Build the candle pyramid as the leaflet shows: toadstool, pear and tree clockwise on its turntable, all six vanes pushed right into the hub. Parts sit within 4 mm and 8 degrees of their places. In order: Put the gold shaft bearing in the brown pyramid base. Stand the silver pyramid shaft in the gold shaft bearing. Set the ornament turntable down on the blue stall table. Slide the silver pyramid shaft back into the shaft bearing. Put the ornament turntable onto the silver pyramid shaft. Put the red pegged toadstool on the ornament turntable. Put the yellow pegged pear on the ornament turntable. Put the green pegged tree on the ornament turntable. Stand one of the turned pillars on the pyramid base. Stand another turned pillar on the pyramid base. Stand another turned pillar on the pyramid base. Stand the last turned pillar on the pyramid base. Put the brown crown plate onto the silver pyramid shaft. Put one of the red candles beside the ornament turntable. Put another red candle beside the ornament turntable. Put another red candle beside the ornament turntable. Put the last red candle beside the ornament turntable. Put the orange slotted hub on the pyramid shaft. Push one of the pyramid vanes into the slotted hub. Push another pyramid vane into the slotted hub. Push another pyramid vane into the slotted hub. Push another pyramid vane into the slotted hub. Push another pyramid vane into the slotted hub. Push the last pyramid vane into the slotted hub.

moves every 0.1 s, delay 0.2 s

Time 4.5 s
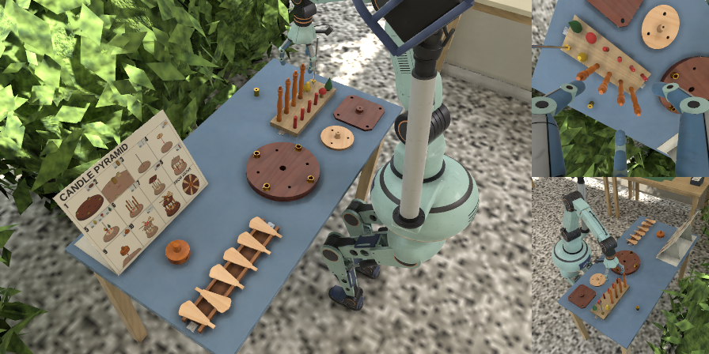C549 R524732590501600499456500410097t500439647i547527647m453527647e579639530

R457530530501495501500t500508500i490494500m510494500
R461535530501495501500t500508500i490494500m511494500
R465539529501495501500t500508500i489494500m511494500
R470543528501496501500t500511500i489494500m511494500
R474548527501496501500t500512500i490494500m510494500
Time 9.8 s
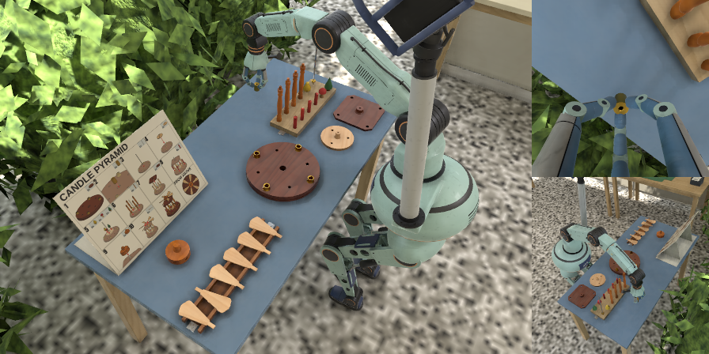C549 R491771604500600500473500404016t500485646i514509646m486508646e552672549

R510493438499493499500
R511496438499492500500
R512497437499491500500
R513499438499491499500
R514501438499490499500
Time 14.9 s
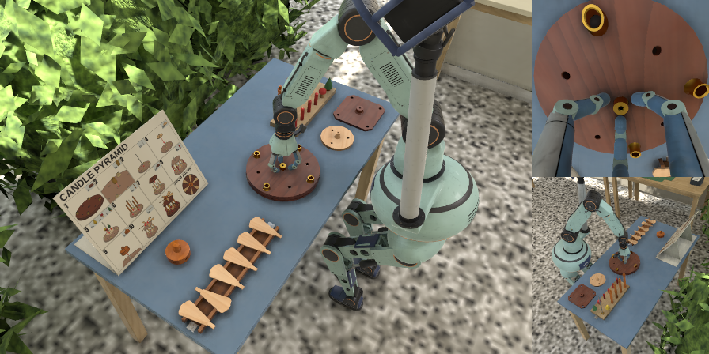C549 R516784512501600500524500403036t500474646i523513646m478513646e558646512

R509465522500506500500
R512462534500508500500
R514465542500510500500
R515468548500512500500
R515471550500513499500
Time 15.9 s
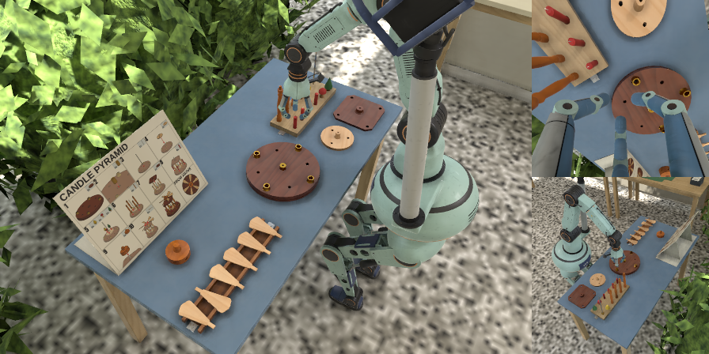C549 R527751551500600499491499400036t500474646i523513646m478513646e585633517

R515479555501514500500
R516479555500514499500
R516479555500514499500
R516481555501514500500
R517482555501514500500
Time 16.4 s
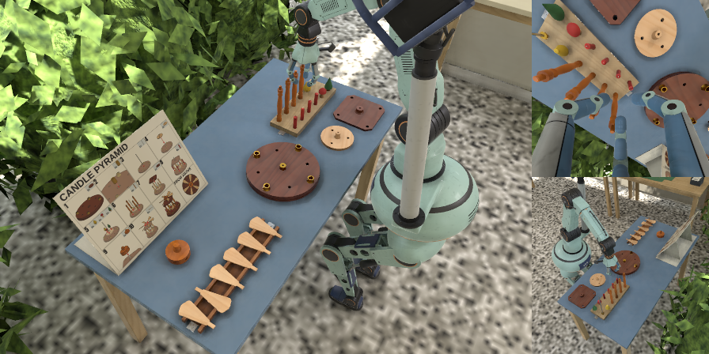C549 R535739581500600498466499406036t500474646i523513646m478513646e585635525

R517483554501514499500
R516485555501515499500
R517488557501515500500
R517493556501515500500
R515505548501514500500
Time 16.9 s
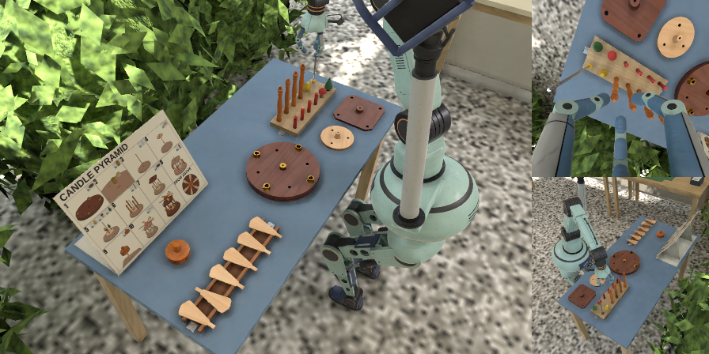C549 R543729611500600499442499419036t500474646i523513646m478513646e583643541

R511516538501511500500
R506519522501506500500
R503517509501503500500
R500512502
R500507500
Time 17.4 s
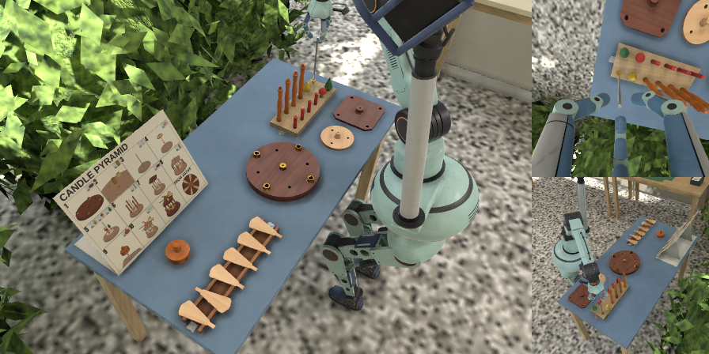C549 R549734632500600499427499432036t500474646i523513646m478513646e582652554

R500503500
hold
hold
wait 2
R499508499t500505500i496498500m504497500
R499515498
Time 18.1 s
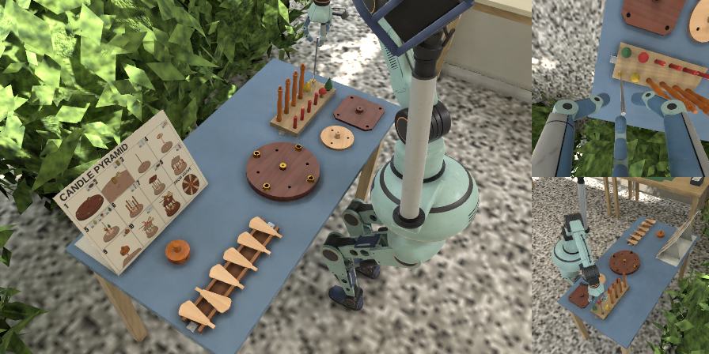C549 R549737632500600500427499432036t500474646i523513646m478513646e582653555

R500520498t500505500
R500521499t500503500i496498500m503498500
R500521500t500502499i498499499m502499499
R500520500t500506497i492495496m508495496
R500516500t500502499i498498499m503498499
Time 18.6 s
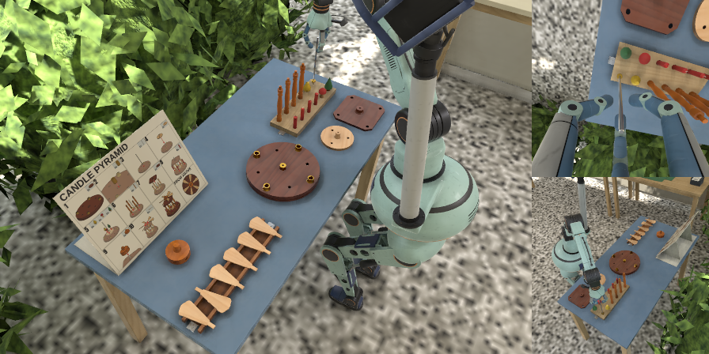C549 R548746631500600499427499432025t500480646i518511646m482510646e581655556

R500510500t500506498i493496497m508496497
R500504500t500509496i489494494m511494494
R500501500t500511495i487493493m513493493
Rt500493503i506504504m493504504
Rt500490505i510506506m489506506
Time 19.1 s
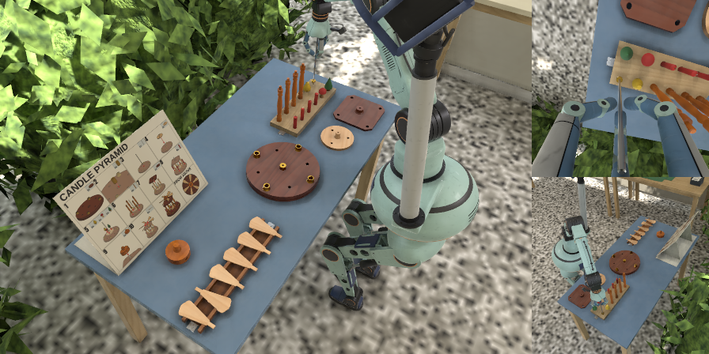C549 R548752631500600499427499432003t500489642i508505641m493504641e580656557

Rt500493504i508505505m492504505
Rt500502500i499499500m502499500
Rt500505500i497498500m503498500
Rt500505500m504498500
Rt500504501i498499501m503498501
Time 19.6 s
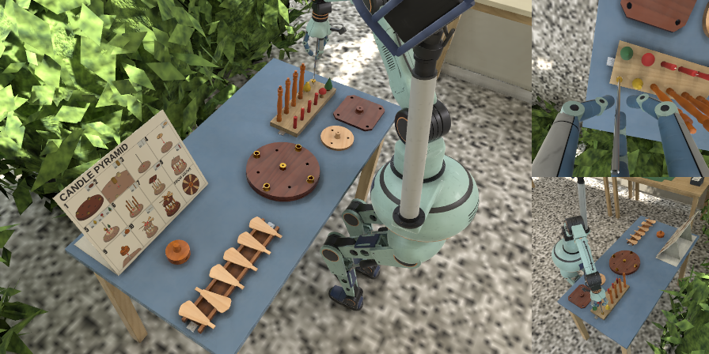C549 R548752631500600500427500432017t500484646i515509646m486508646e580656557

Rt500505500i497498500m503498500
Rt500505500i496498500m504498500
Ri496498500m502499500
Rt500500499i496498501m500499500
Rt500499499i496498500m500499499
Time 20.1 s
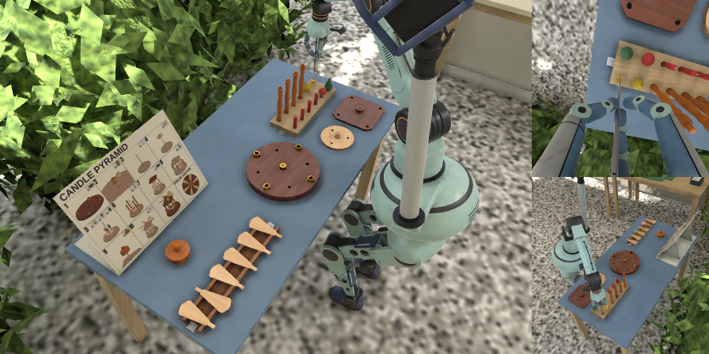C549 R548752631500600500427500432007t500490647i510506646m490506647e580656557

Ri495497500
Rt500503499i498498498m503498498
Rt500506498i495497497m507496497
Rt500508497i494496495m509494496
R500499500
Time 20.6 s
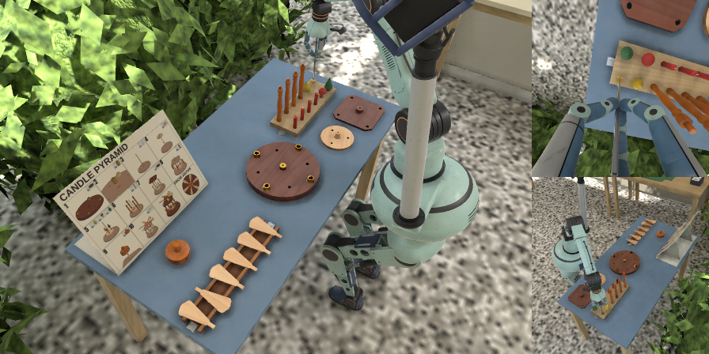C549 R548752631500600500427500432003t500489647i505503646m490506646e580656557

R500493500
R500486500t500504498i498499499m505496497
R500483500
R501485500m505495497
R501491500t500505498i497498498
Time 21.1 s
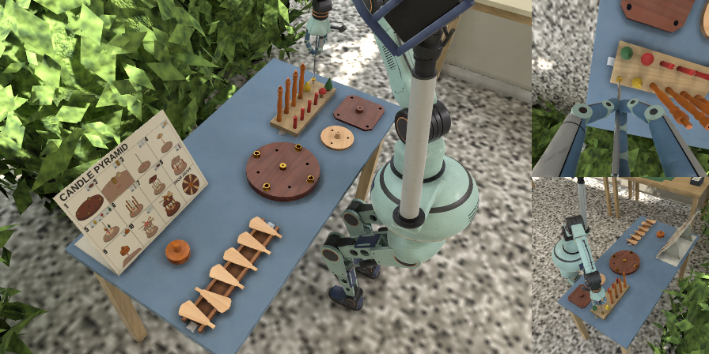C549 R548748631500600500427500432001t500491646i505503645m492506647e581655556

R500497500t500506497i496498497m506494496
Ri495498497
Rt500507496m507494495
hold
Rt500506497
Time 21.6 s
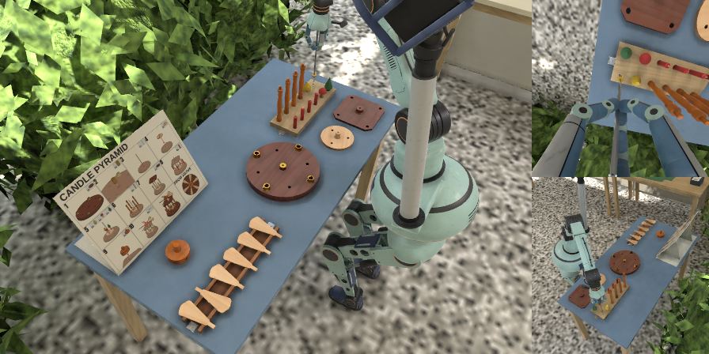C549 R549745631500600500427500432000t500491646i504503645m492506647e581654556

Rm507493495
hold
R500499499
R499491495500499500500
R496482488500497500500
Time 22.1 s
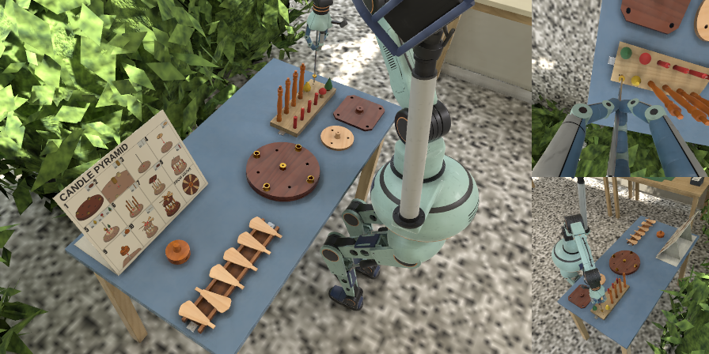C549 R549745631500600500427499432000t500491646i504503645m492506646e581654556

R492478473500493500500
R488478458501489500500
R484480447501486500500i497497498
R483484442500485501500
R482488440500484501500
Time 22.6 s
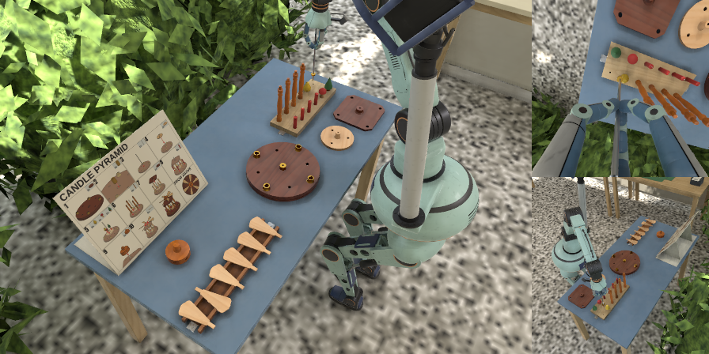C549 R545735617499600501436501423000t500491646i504503645m492506646e583643541

R482491439500484500500
R482493439500484500500
R482494439500484501500
R482496438499484501500
R482498438499484501500
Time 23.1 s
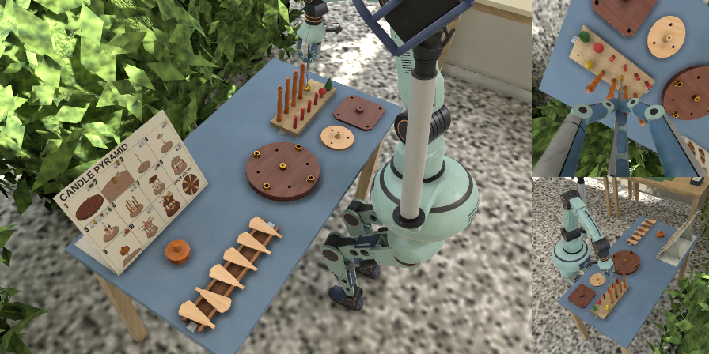C549 R536730584498600503461502408000t500491646i505502645m492506646e589632519

R482499439500485501500
R481500439500485501500
R481502438499484501500
R482504439499484501500
R482507439499484501500t501507496i497499498m506492495
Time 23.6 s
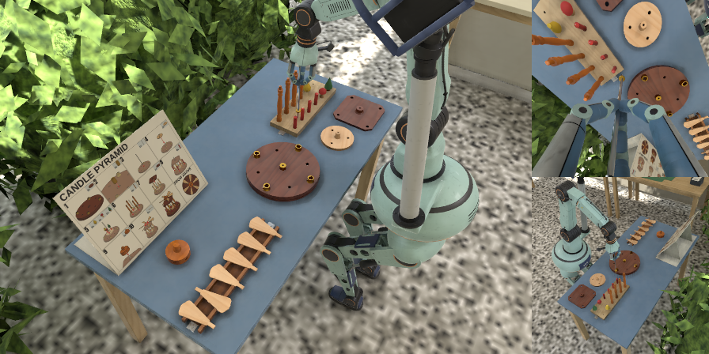C549 R527729550496600503490503401000t500491646i505502645m492506646e598628508

R482510439499484501500
R482515444499485502500
R485519453499488502500
R490520469498492501500
R495518484498496500500
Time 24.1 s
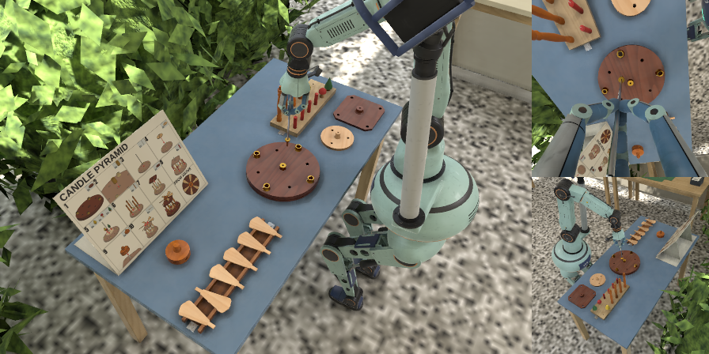C549 R519735519493600502518504402000t500491646i504503645m491506646e597628507

R498513494
R499508498t501506497i498499499m506493496
Rt500505498i499499500m505494497
hold
hold
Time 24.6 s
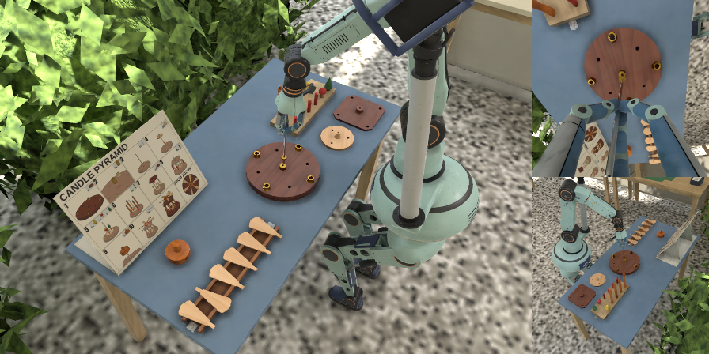C549 R517742512493600500523502403000t500491646i504503645m491506646e593629507

hold
hold
hold
hold
R500503500
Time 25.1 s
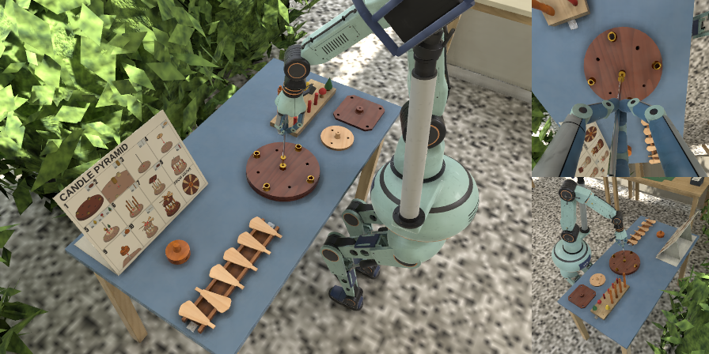C549 R517742512493600500523502403001t500491646i505503645m491506646e593629507

R500506501499500499500
R500506501
R499505500500500499500
R500506500
R500507500
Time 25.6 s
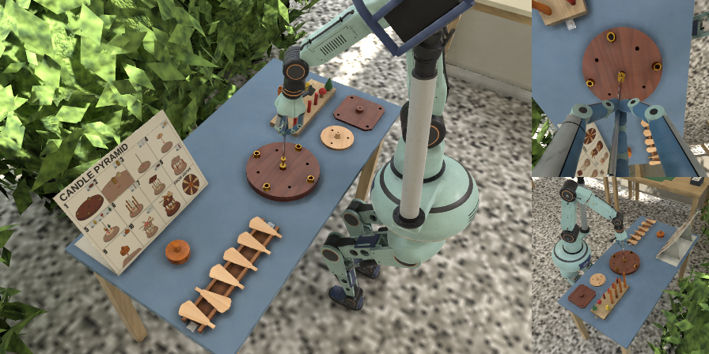C549 R517744512494600499523501403001t500491646i505503645m491506646e590630508

R500508500
R500508500
R500508500
R500508500
R500505500
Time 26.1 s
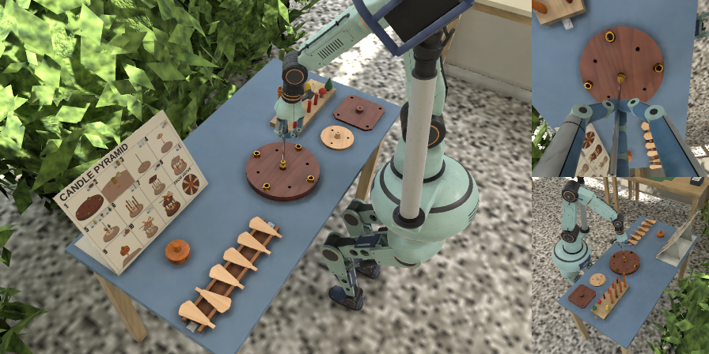C549 R517748512495600500524501403001t500491646i505503645m491506646e588630508

R500502500
hold
hold
R500501500
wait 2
Rt500504498m505496497
Rt500501499i499500500m502499499
Rt500499500i501501500m499500500
Rt500497500i503502500m497501500
Rt500495500i505503500m495502500
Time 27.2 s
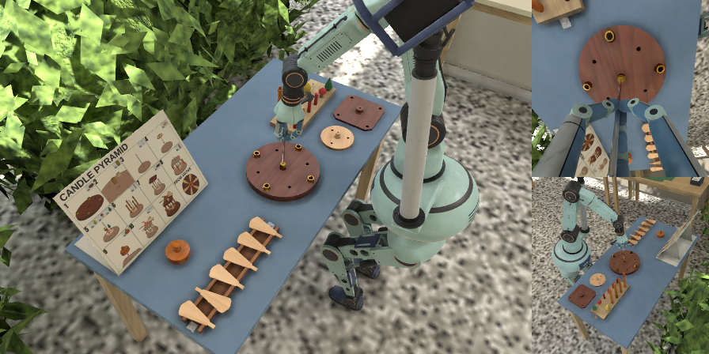C549 R517750512494600500523501403002t500490646i505503646m491507647e587631508

R500500500t500490500i510505501m491504500
Rt500493500i509505501m494503500
Rm497501500
hold
hold
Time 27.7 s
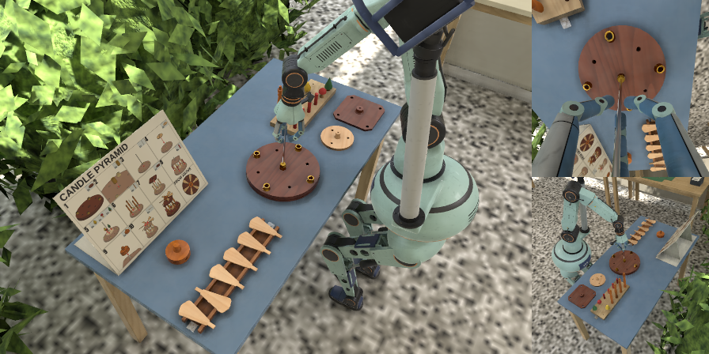C549 R517750512495600500523501403021t500481646i515509646m483510647e587631508

R500491500t500496500i504503500m497502500
R500481500
R500475500
R500472500i502501500
R500471500
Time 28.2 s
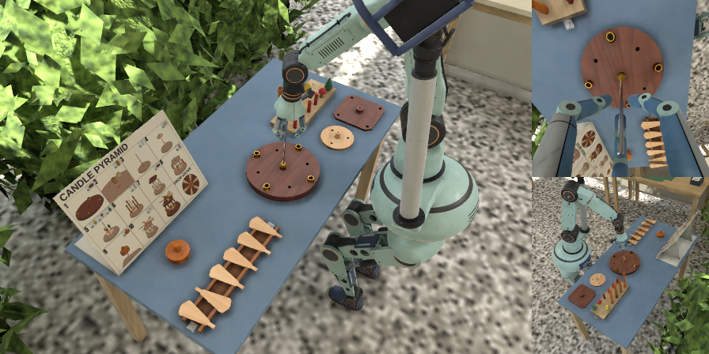C549 R517743512494600500523501403029t500477646i519511646m481511646e591629508

R500471500500501500500
R502471501500505500500
R505472504500512501500
R511482508500526504500
R516492512500539506500
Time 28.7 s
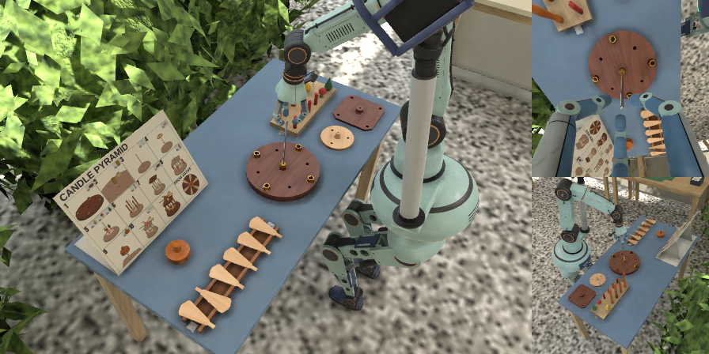C549 R518728513493600500515501401030t500477646i520512646m480512647e601627507

R519500514501545506500
R519505514502546506500
R518508513504546505500
R518510513505546504500
R517511513505546504500
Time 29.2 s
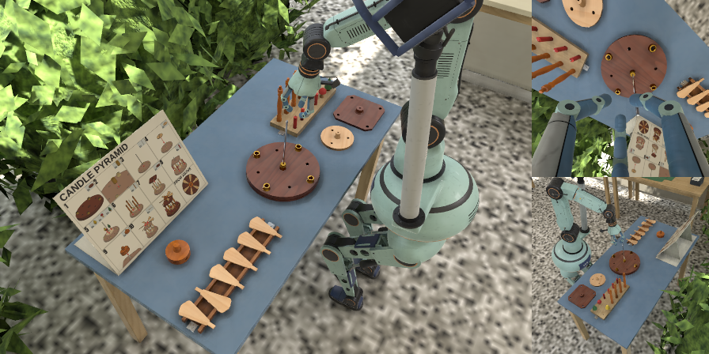C549 R527727521487598512439501421030t500477646i520512646m480512647e613626505

R517512513505546503500
R517512513506545502500
R516513513507545501500
R515513513507543500500
R516514513506543499500
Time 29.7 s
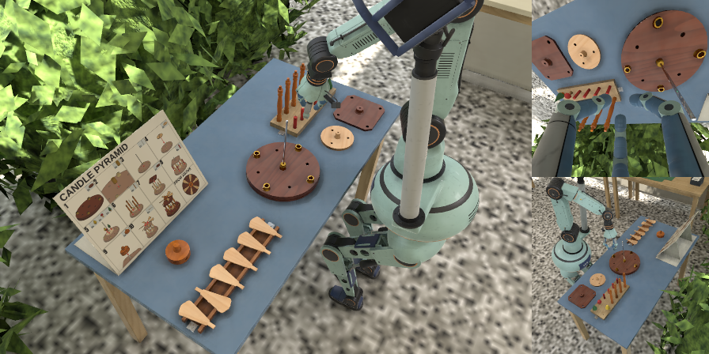C549 R537734528500596529400502494030t500477646i520512646m480512647e610626506

R515515513506543498500
R515515513506542497500
R515515514505542497500
R515515514505542496500
R514515514504540495500
